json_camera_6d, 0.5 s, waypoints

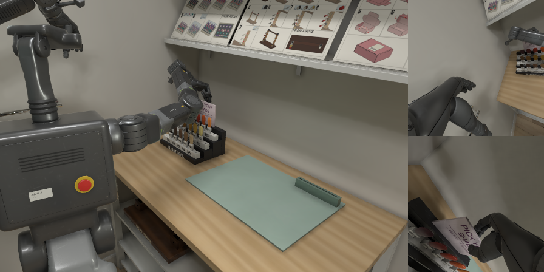R 2 -160 1459, 32 95 3, 73 -27 63, 19, tips 15 30 125, 23 63 125, 6 64 125, -10 40 64, -22 40 57. L -470 -303 1036, -3 89 46, -1 46 -89, 96, tips 15 12 123, 21 -106 124, 4 -106 125, -13 -107 122, -28 -104 102. Base. Camera 650, 3 -92 -39
{"right": {"position": [0.002, -0.160, 1.459], "rotation": [-0.599, 0.183, 0.779, 0.733, -0.267, 0.626], "gripper": 0.019, "thumb": [0.015, 0.030, 0.125], "index": [0.023, 0.063, 0.125], "middle": [0.006, 0.064, 0.125], "ring": [-0.010, 0.040, 0.064], "little": [-0.022, 0.040, 0.057]}, "left": {"position": [-0.470, -0.303, 1.036], "rotation": [0.999, 0.031, 0.006, -0.009, 0.462, -0.887], "gripper": 0.096, "thumb": [0.015, 0.012, 0.123], "index": [0.021, -0.106, 0.124], "middle": [0.004, -0.106, 0.125], "ring": [-0.013, -0.107, 0.122], "little": [-0.028, -0.104, 0.102]}, "base": [0.000, 0.000, 0.000]}

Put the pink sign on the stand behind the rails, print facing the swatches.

{"right": {"position": [0.002, -0.179, 1.451], "rotation": [-0.598, 0.185, 0.780, 0.732, -0.270, 0.625], "gripper": 0.019, "thumb": [0.015, 0.030, 0.125], "index": [0.023, 0.063, 0.125], "middle": [0.006, 0.065, 0.125], "ring": [-0.010, 0.041, 0.066], "little": [-0.021, 0.040, 0.059]}, "left": {"position": [-0.470, -0.303, 1.036], "rotation": [1.000, 0.023, 0.018, 0.005, 0.466, -0.885], "gripper": 0.096, "thumb": [0.015, 0.012, 0.123], "index": [0.021, -0.106, 0.124], "middle": [0.004, -0.106, 0.125], "ring": [-0.013, -0.107, 0.122], "little": [-0.028, -0.104, 0.102]}, "base": [0.000, 0.000, 0.000]}
